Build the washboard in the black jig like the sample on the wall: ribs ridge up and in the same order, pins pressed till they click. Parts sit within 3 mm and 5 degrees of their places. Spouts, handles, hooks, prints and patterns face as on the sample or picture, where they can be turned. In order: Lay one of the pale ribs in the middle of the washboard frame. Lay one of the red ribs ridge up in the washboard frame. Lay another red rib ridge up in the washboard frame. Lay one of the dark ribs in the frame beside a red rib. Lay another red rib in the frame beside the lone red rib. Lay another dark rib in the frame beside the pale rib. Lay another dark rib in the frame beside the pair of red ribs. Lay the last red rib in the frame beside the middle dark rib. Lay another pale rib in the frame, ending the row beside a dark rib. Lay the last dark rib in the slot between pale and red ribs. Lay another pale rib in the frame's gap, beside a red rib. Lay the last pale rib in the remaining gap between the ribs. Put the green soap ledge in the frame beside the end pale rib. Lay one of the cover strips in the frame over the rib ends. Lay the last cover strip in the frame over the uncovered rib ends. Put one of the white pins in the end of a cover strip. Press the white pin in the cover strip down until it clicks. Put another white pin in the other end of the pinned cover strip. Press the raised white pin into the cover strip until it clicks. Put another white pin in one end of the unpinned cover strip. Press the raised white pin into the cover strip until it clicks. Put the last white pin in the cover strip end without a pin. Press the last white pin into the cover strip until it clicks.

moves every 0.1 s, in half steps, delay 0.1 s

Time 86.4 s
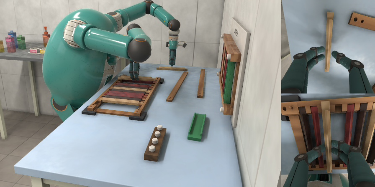C521 R498601583504600500476501403011t500486645i512514646m488514646e502551509 L554603662499600500486500401017t500518645i512483646m488484646e516520722

hold
hold
R504510499496502501500 L502514499t500504500i500496500m500495500
R507518500493502500500 L502528499
R504514502 L503530500
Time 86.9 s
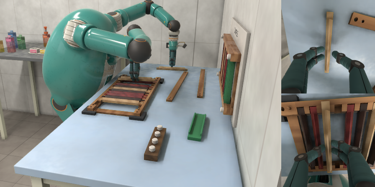C521 R498603582504600498476499403011t500486645i512514646m488514646e502551509 L554605662499600500486500401021t500520645i512482646m488482646e516521722

R500506503 L501524502
R496504501 L499516498i500499500
R496504501 L499512498
R497504500502500503500
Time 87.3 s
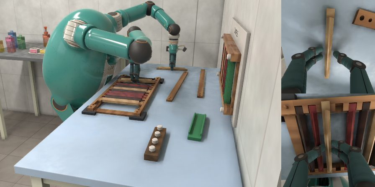C521 R498604583504600497476498403011t500486645i512514646m488514646e503553510 L554610662499600500486500401025t500522645i512479646m488479646e518523721

R500506500502500506500
R502506499
R503504500500500503500
hold
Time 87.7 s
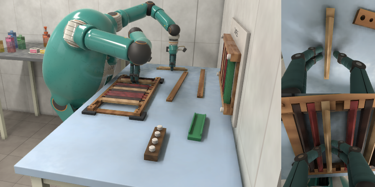C521 R498606582501600498476498403011t500486645i512514646m488514646e502554510 L554610662499600500486500401025t500522645i512479646m488479646e518523721

hold
Li500499501
hold
Rt500508497i500494498m500494498 Lt500497500i500503500m500503500
Rt500503499i500498499m500498499 Lt500496500i500505500m500504500
Rt500499500i500501500m500501500 Li500505500
Rt500498500i500502500m500502500 Lt500496500i500505500m500504500
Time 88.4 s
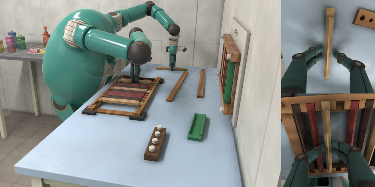C521 R498606583501600498476498403012t500485645i512514646m488514646e502554510 L554610662499600500486500401021t500520645i512481647m488481646e518523721

Lt500496500i500505500m500504500
Li500505500m500504500
Rt500498500 Lt500501500i500501500m500504500
Lt500501500m500499500
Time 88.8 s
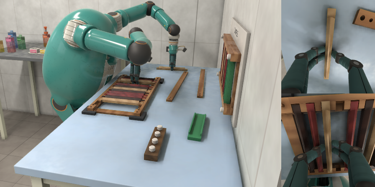C521 R498606582501600498476498403015t500485645i512516647m488517646e502554510 L554610662499600500486500401014t500516645i512486647m488485646e518523721

Lt500496498i500504498m500502499
Rt500498501 Lt500490497i500506498m500504498
Rt500497501 L500500500t500488496i500508497m500508497
R500494500 L500494500e498492501
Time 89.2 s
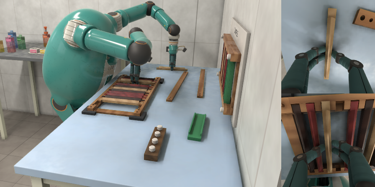C521 R498606582501600498476498403015t500484645i512516647m488517646e502554510 L554610662499600500486500401012t500516645i512486646m488486646e518523721

R500484500 L500484500i500509497e495490503
R500472500e502490499 L499470498t500491497e491486504
R501462494501502502500e504476495 L495462496500500500500e491484504
R513456474500510500500 L485454479i500508497
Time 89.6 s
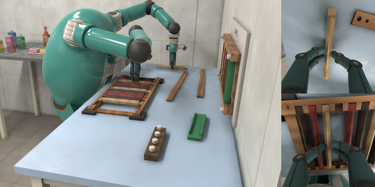C521 R498602582501600498475498403018t500482645i512516647m488516646e502552510 L554607662500600500486500401011t500515645i512487646m488486646e517521721

R526458450500520500500 L474454460500502500500
R535474429500530500500 L465466447
R541490415500534500500 L460482440500502500500
R544496413500536500500i500501500 L459492436
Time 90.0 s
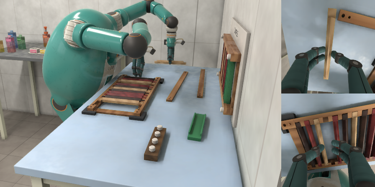C521 R503594573501600498462498408018t500482645i512516647m488516646e496545500 L549598654500600500485500401011t500515645i512487646m488486646e518518719

R545498414500536500500 L459498436500502500500
R545500414500534500500 L459500436e534490454
R542500414500534500500 L459500436499502498500e533488450
R542500414500536500500 L459500436
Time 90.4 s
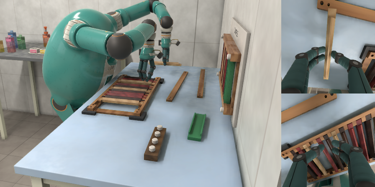C521 R513593553500600498439498421018t500482645i512517647m488516646e483543487 L539597640500600500483500401011t500515645i512487646m488486646e525516710

R542502414500536500500 L458502437500502500500
R545500414499536498500 L459498436
R545500414499536498500 L458500437500502500500
R544500413499534498500 L458502437e526494430
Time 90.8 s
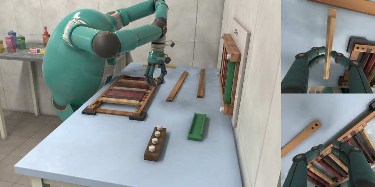C521 R522594534499600499419498441018t500482645i512517647m488516646e472541480 L530597626501600500482500402011t500515645i512487646m488486646e532515697

R544500413499534498500 L461500437498502501500e521492429
R542500414499536498500 L461500437500502500500e519494426
R542498414499536498500 L459500436499502498500e515496421
R543500416500534500500 L459500436e511496421
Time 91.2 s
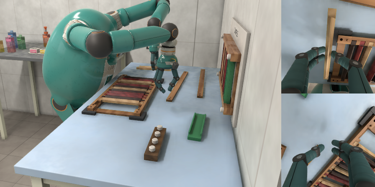C521 R532593515499600499406499465018t500482645i512517647m488516646e468540478 L521597612501600500481500402011t500515645i512487646m488486646e537514681

R545502414500534500500 L459500436498502501500
R545498414499536498500 L459498436
R543500416499536498500 L458500437499502498500
R542500414499536498500 L458500437499504498500
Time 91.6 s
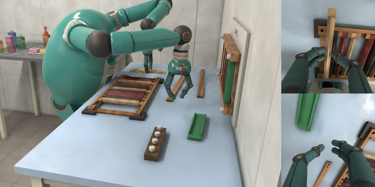C521 R541594495499600499400499491018t500482645i512517647m488516646e470540478 L512597598501600500479500402011t500515645i512487646m488486646e539514663

R543500416499534498500 L459502436
R540502421499532498500 L459504436
R536504430499528498500 L460508440500502500500e480502423
R530506445499522498500 L467514450
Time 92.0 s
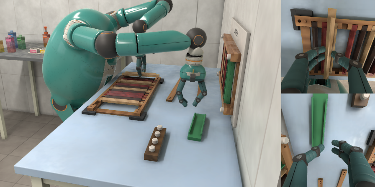C521 R550594477499600500402499517018t500482645i512517647m488516646e476541482 L502597583502600499478500403011t500515645i512487646m488486646e536515646

R523506459499518498500 L477520465
R513510476 L487520482
R506510488497504500500 L497516495
R501508494 L500510500
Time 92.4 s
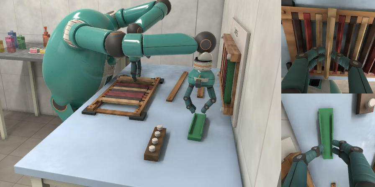C521 R555595467499600500405499530018t500482645i512517647m488516646e483542487 L497601575502600500477500403011t500515645i512487646m488486646e533517635

R502504499 L500506500
hold
hold
hold
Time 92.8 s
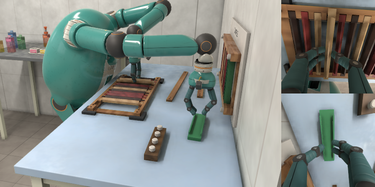C521 R555596467499600499405500531018t500482645i512517647m488516646e484542487 L497603575502600499477500403011t500515645i512487646m488486646e534518635

R501508502502502499500t500492500i500508500m500509500 L500506500499498498500
R501516502t500483500i500517500m500518500 L500510500500496497500
R501518502t500483500i500517500m500518500 L500510500502496499500
R501516502i500512500 L500506500
R500516500 L498504501
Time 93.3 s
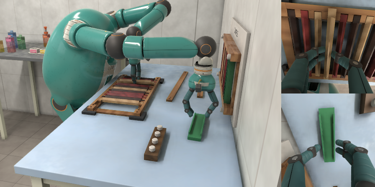C521 R555599467500600500405500532045t500468646i512530647m488530647e484543487 L497604575503600500479500402011t500515645i512487646m488486646e533518634

R500516500 L496504501
R500516500 L496504501500500503500
R500516500 L500506500501500504500
R500516500 L503504500501500504500
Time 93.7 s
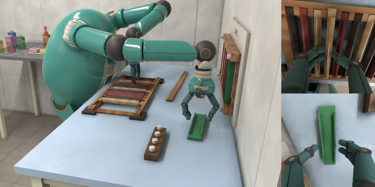C521 R555603467500600499405500532055t500463646i512535647m488536646e484545487 L496605575503600500479500402011t500515645i512487646m488486646e534519634

R500516500 L502504499501500504500
R500518500 L502502499
R500516500
R500512500
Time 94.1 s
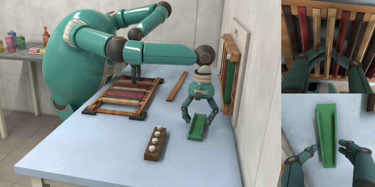C521 R555606467500600499405500532055t500463646i512535647m488536646e484547488 L496606575500600500479500402011t500515645i512487646m488486646e534521634

R500508500
R500506500
hold
hold
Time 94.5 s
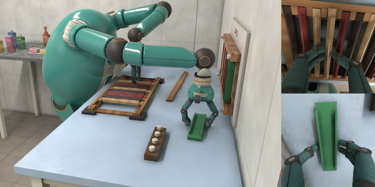C521 R555608467500600499405500532055t500463646i512535647m488536646e484548488 L497606575500600500479500402011t500515645i512487646m488486646e534521634

hold
Rt500505500i500495500m500495500 Lt500495498i500504499m500504499
Lt500499500i500501500m500501500
Rt500505500i500495500m500495500 Lt500502500i500498500m500498500
Rt500505500i500495500m500495500
